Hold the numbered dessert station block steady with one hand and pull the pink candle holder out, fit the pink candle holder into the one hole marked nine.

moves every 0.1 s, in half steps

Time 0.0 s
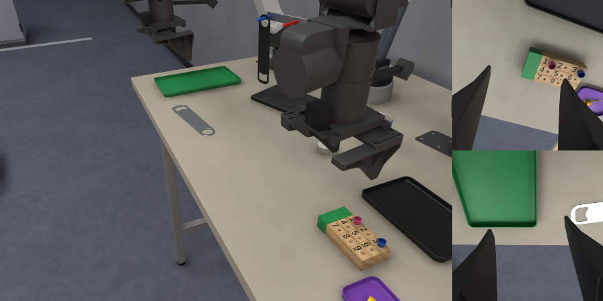C533 R470581493503600501551499414075 L546583365501600501551500414075

L500500500500500500492
L499502497500494500500
L497502493500484500500
L496504492500474500500
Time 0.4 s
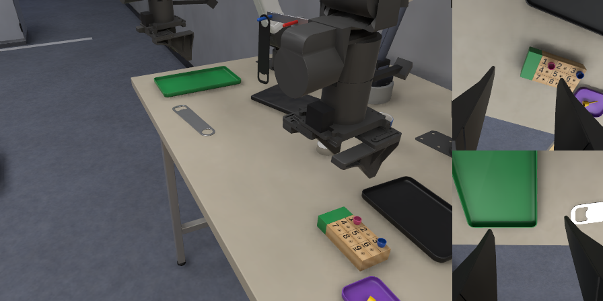C533 R470581493503600501551499414075 L545583365501600501555500417067

L493506488500464500500
L495506489498458499500
L495506489498454499500
L495506489500452500500
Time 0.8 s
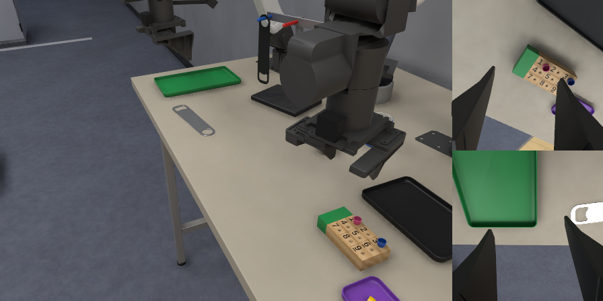C533 R470581493503600501551499414075 L545584364501600501574500433067

L493508488500452500500
L493508488500452500500
L494508491500452500500
L495508489500452500500
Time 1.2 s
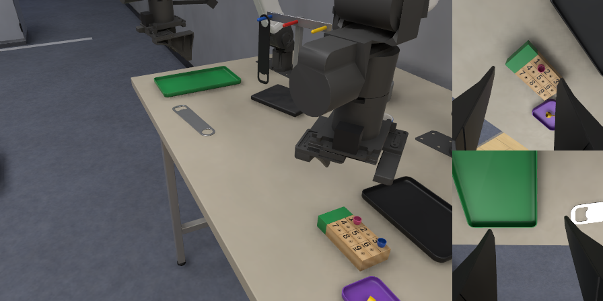C533 R470581493503600501551499414075 L544585362501600501590500456067

L495508489500452500500
L495504489499454502500
L494502491499454502500
L494502491499454502500
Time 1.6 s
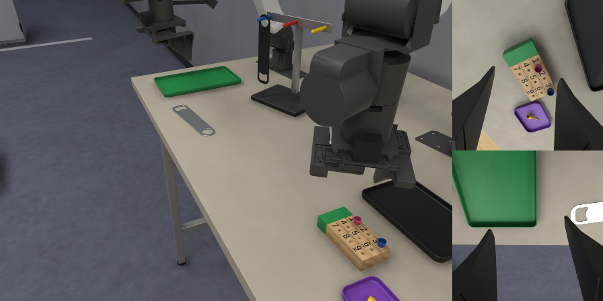C533 R470581493503600501551499414075 L543586360501600500598499482067

L494504491499452502500
L494504491499452502500
L494506491499452502500
L494506491499454502500
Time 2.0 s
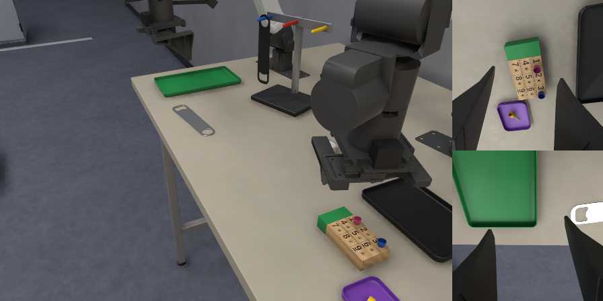C533 R470581493503600501551499414075 L542587359500600500600500510067

L497508491499456502500
L497508491499458502500
L497508491500462500500
L497506493500470500500
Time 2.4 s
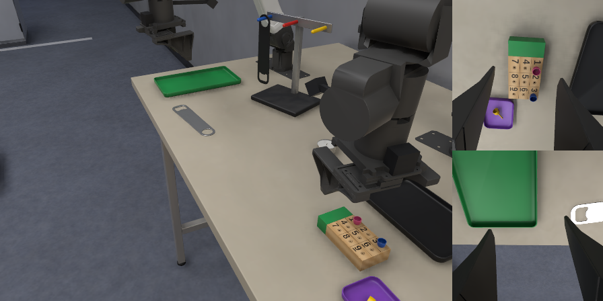C533 R470581493503600501551499414075 L541588357500600500594500533067

L497504493499476502500
L498504496499484502500
hold
hold
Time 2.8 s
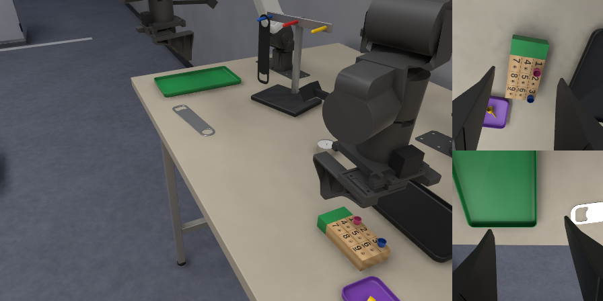C533 R470581493503600501551499414075 L541589357500600500591500541067

hold
L508516484498498499500
L517538471497496498500
L522556464495496497500
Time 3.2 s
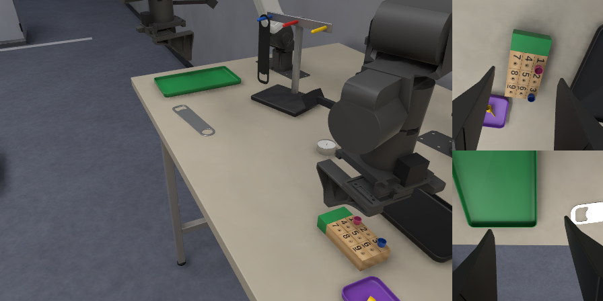C533 R470581493503600501551499414075 L542592354500600499591500542067

L521568466494496498500
L516568477
L511562488497498498500
L505548496
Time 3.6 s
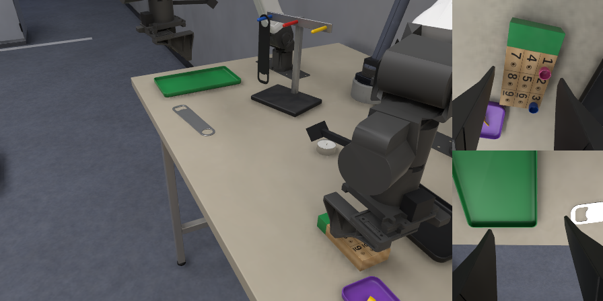C533 R470581493503600501551499414075 L544603351501600496590501543067

L505538496
hold
L503514499
hold
L504506501501500498500
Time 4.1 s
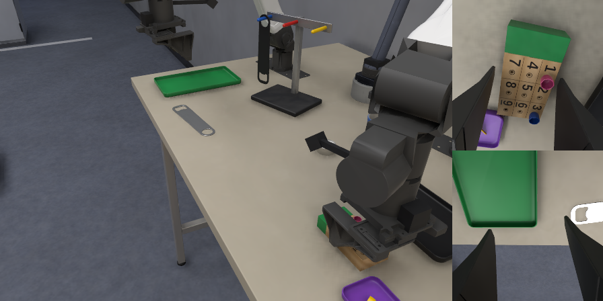C533 R470581493503600501551499414075 L544606350501600495590501543067

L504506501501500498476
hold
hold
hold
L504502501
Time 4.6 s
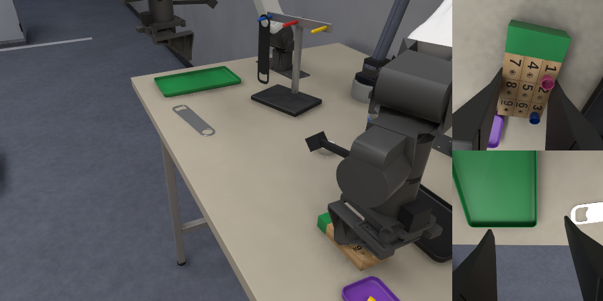C533 R470581493503600501551499414075 L544606350501600495590501543050

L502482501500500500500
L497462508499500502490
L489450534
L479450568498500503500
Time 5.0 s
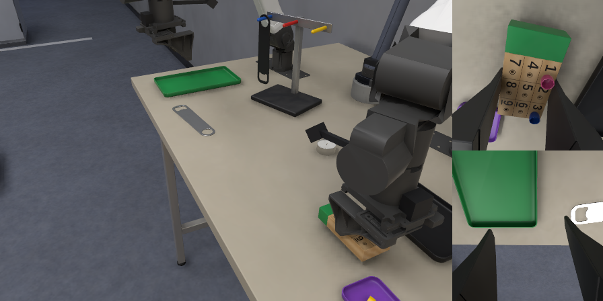C533 R470581493503600501551499414075 L544601354501600496590500544050

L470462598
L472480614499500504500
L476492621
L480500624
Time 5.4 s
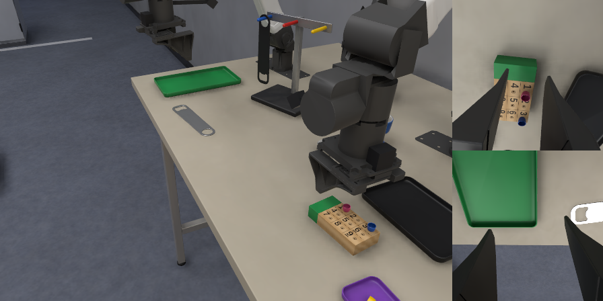C533 R470581493503600501551499414075 L539598373499600496590503543040

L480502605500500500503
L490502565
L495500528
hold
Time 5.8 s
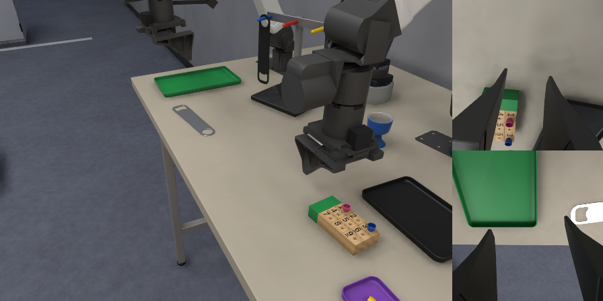C533 R470581493503600501551499414075 L537598384499600496590502543043

hold
L507494478500498500527
L513488456499496497500
L517482432499492497500
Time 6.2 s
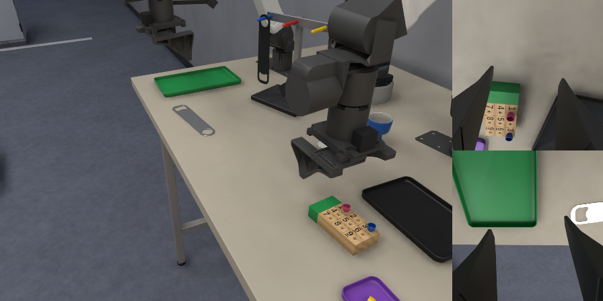C533 R470581493503600501551499414075 L538597380500600496590502544070

L517480417498490499500
L519486407499490497500
L522498406499492497500
L521518415501492498500
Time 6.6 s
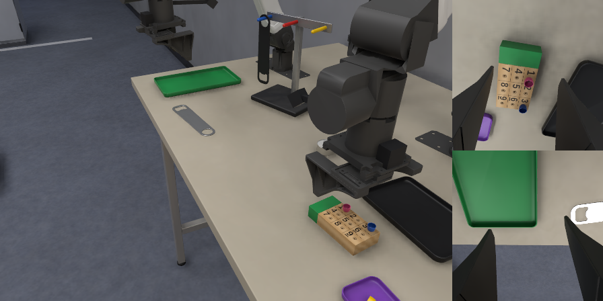C533 R470581493503600501551499414075 L541595364501600495587502549070

L518538433501494498500
L512550457501496498500
L503552478
L503546492
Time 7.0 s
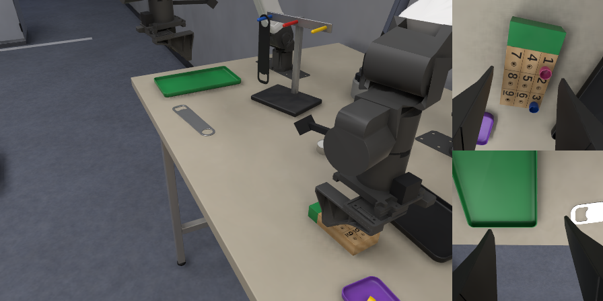C533 R470581493503600501551499414075 L543603357501600496586501551070

L503536499
L503524499
hold
hold
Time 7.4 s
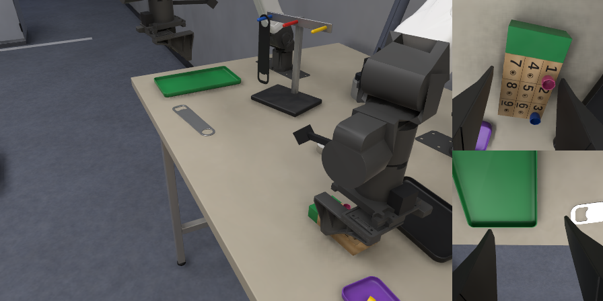C533 R470581493503600501551499414075 L543606357501600495586501551070

hold
L504506501501500498468
hold
hold
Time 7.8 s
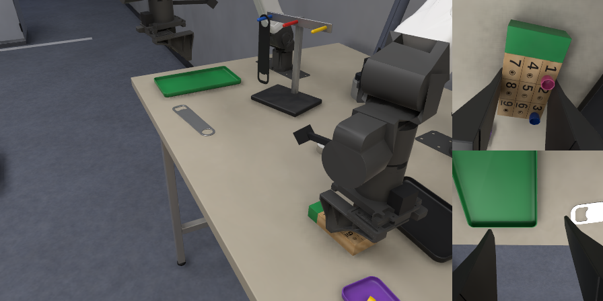C533 R470581493503600501551499414075 L543606357501600496586501551050

L502506501
hold
L502502497500498500500
L502496497
L500480500500500500500
L497462505499500502500
L492452526499502502500
L486452553
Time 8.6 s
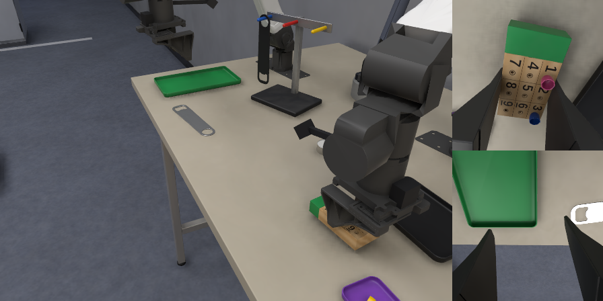C533 R470581493503600501551499414075 L543603359502600496586500551050

L479466582498506503500
L476484600499508504500
L480496609501508503500
L481502610501508503500
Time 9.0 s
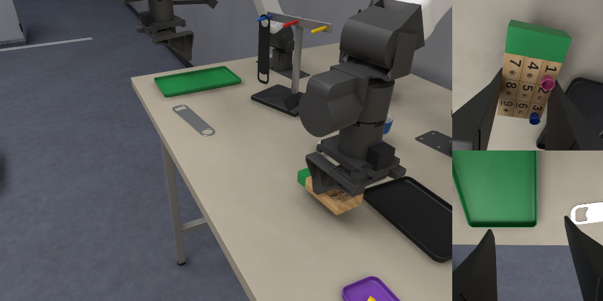C533 R470581493503600501551499414075 L539599374500600496588502548050

L483502601501508503500
L486508589
L488524564499504502500
L491538542500504500500
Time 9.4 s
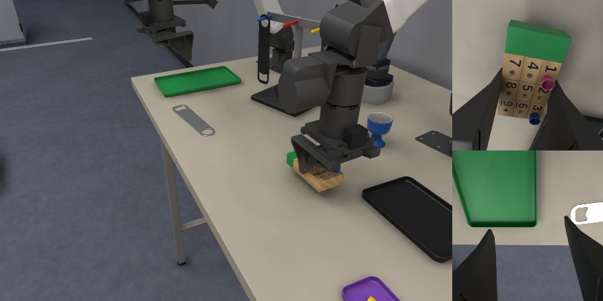C533 R470581493503600501551499414075 L536602390500600496590502544050

L494536523
R502500497499500502460 L496530509
R512496475493500503460 L498518503
R526490450487500506460 L498510503500500500518
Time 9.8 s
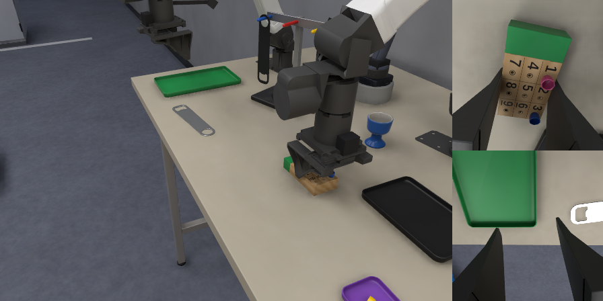C533 R471581492502600500551499414047 L536606392500600496590502543050

R542484420478498507460
R552480400473498511469 L501508503
R558478388469498510500 L499500502500500500500
R562478383467498509500 L497488501
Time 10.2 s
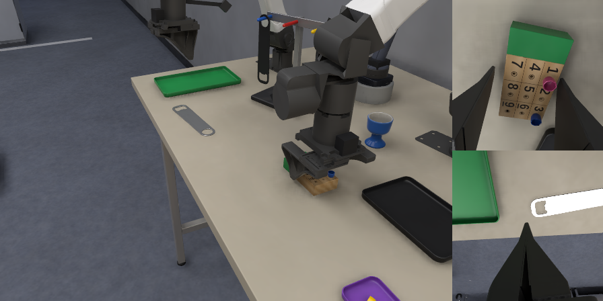C533 R478579476497599485552489415000 L535606392499600496590503543068

R565478382468496508500 L497466501499500502500
R569478383467496507500 L496442502499502502500
R572478382466494504500 L496430502496512502500
R573480383466494501500 L499434504492524502500
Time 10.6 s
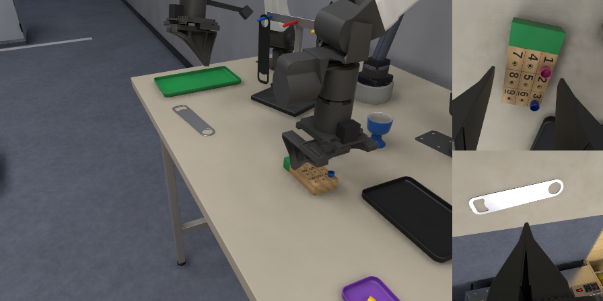C533 R489575456494594467555475420000 L535599392499600496591503542068

R575488381465492498500 L503454507490534501500
R575496384466490497500 L504474508488540499460
R578508386468490493500 L504486508488542499460
R582518389468488490500 L506492509487544498473
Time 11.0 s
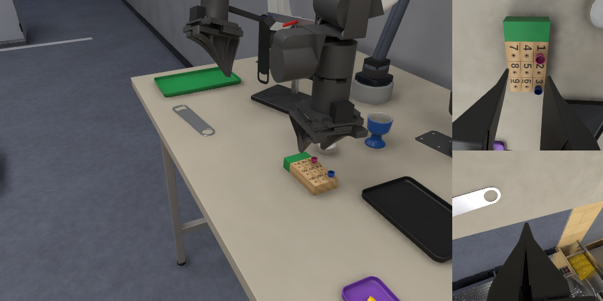C533 R502574436497585448558459430000 L536594394498599490598504521029

R584534393467486488500 L509494508488544497500
R583546397468484486500 L509496508488546497500
R582554406470484487500 L507494507489544498500
R580556416471484486500 L504494508488542499500
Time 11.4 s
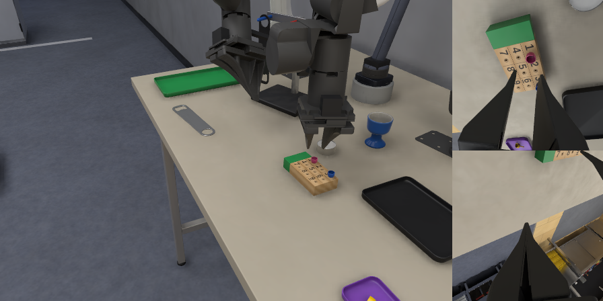C533 R515580418508573432560443444000 L538593395497599484600502495024

R574556432476484486500 L504494508491536499500
R567554446480486487500 L506496506491532499500
R554546459483488489500 L506498506493526500500
R540538469488490492500 L504498505494520501500
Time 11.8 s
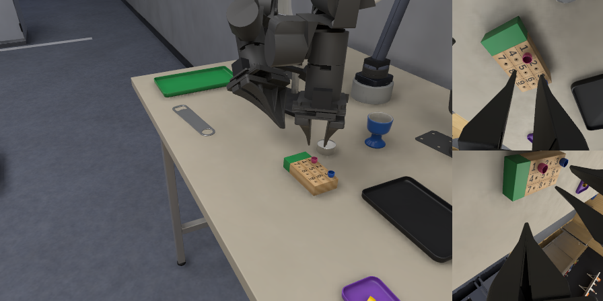C533 R527588407518562424559431458000 L538593396494598480597500475024

R524524482494494494500 L503498502497512501500
R513516492 L500498500
hold
hold
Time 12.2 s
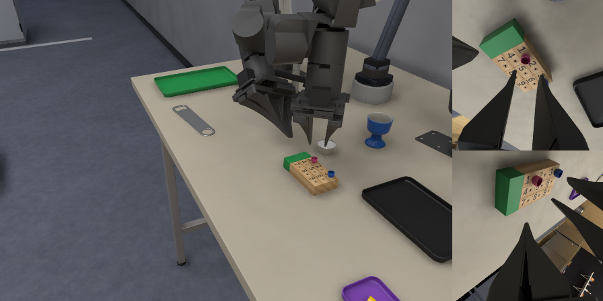C533 R529591405521560423559429461000 L539593396494598479596500471024

R509516489498496496500 L497510498
R512526475496494492500 L496524495502500501500
R514536468494494491500 L497534498
R513536470496494492500 L498540496
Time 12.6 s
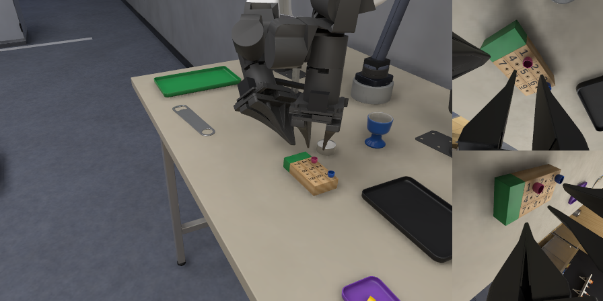C533 R530594402525558422557426464000 L538595396493598480596501471024

R511534481497496493500 L499538497
R508532491501498496500 L499532497
R506546509508500498500 L501524498
R505564528520502499500 L501518498
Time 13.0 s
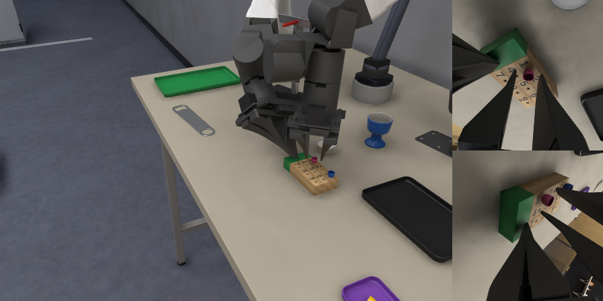C533 R531599400527557422556425465000 L538600396493598480596501471024

R506590545532504500500
R508610560540504498500 L502508497
R508614563542504499500
hold
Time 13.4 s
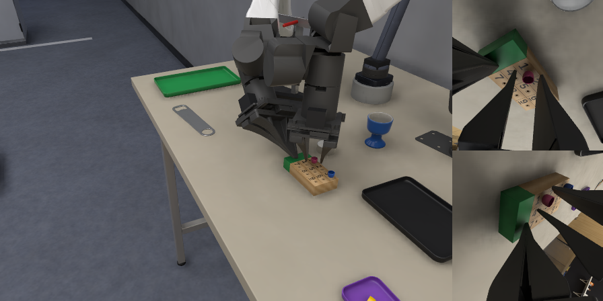C533 R531600400526557422556426464000 L538601395493598480596501471024

hold
L502506501501500498476
R508614563
hold
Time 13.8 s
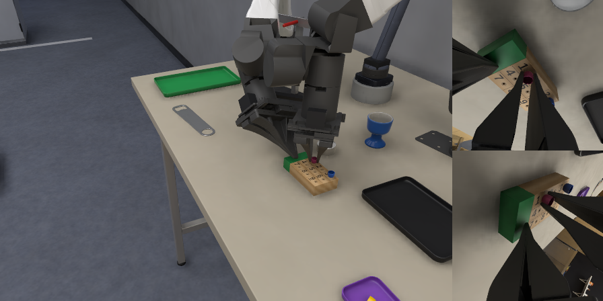C533 R531600400527557422556425465000 L538602396493598480596501471011

L501504498
L501502498502500501500
L494490498501500503500
L489478495498500506500
L488468497
L489464498500500507500
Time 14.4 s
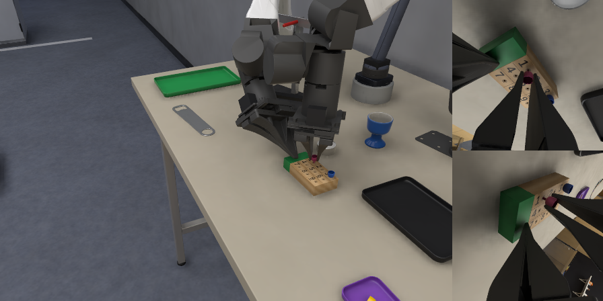C533 R531600400527557422556425465000 L538600396493598480596501470011

L492462497
L496462499499500504500
L496466499
L499470497500500500500
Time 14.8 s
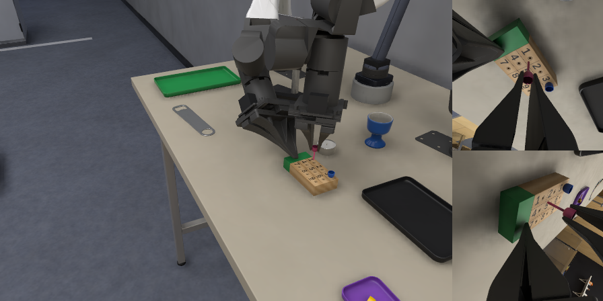C533 R531600400527557422556425465000 L538594396492598480595502470011

L501476498
L500482500
L499486497
hold
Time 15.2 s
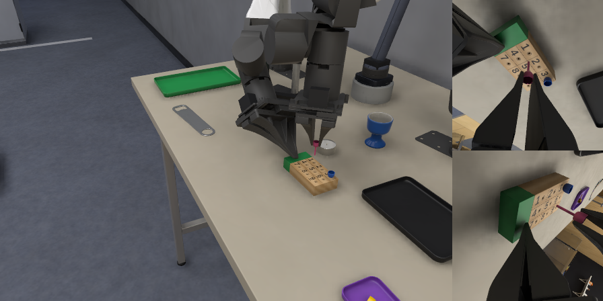C533 R531600400527557422556425465000 L538592395492598480596501470011

hold
hold
L496498485
L493504471500500500500
L490506457
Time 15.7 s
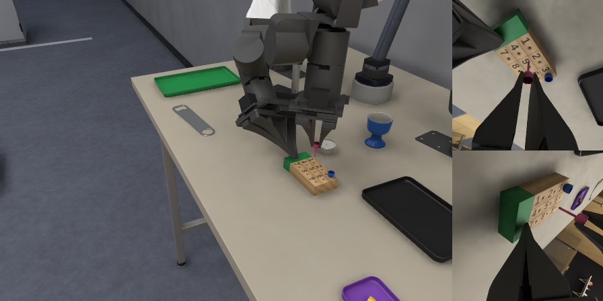C533 R531600400527557422556425465000 L537592393492598480595502470011

L490508447
L491508446
L492506451
L493506459
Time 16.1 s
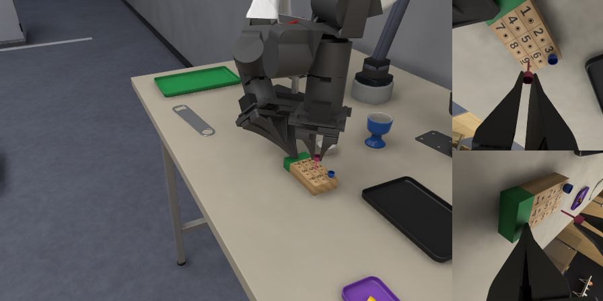C533 R531600400527557422556425465000 L536594384493598480595501470011

L494508469
L497512479
L499516490501500498500
L501514496
